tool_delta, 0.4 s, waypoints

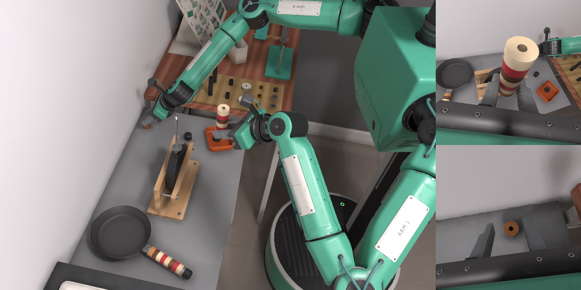R -202 1092 1105, -63 77 13, 20 0 98, 46. L 57 760 735, -68 57 46, 56 -1 83, 27. Base. Camera 1145, 5 74 67, 100 -6 0

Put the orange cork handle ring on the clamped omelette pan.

R484501531500500500500 L500500500500500500490 B500500500
